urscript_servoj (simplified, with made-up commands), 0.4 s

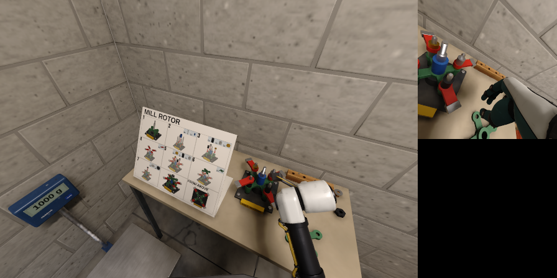R joints -3 14 128 -12 -98 42, 369 -340 124, -1 0 -100, 74 -67 -1, 16, tips 16 34 124, 25 67 128, 7 65 126, -10 40 65, -21 39 58. Torso joints 434. Base. Camera 77 -6 696, 76 -3 -65, -4 -100 0
servoj([-0.0532, 0.2439, 2.2282, -0.2122, -1.7111, 0.7275])
rq_move(211)
set_thumb([0.016, 0.034, 0.124])
set_index([0.025, 0.067, 0.128])
set_middle([0.007, 0.065, 0.126])
set_ring([-0.010, 0.040, 0.065])
set_little([-0.021, 0.039, 0.058])
set_torso([0.434])
set_base([0.000, 0.000, 0.0000])

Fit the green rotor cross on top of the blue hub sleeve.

servoj([-0.4369, 0.4847, 2.2529, -0.1089, -1.4045, 1.0201])
rq_move(66)
set_thumb([0.016, 0.003, 0.124])
set_index([0.024, 0.090, 0.126])
set_middle([0.006, 0.090, 0.126])
set_ring([-0.010, 0.040, 0.066])
set_little([-0.021, 0.039, 0.059])
set_base([0.000, 0.000, -0.0003])
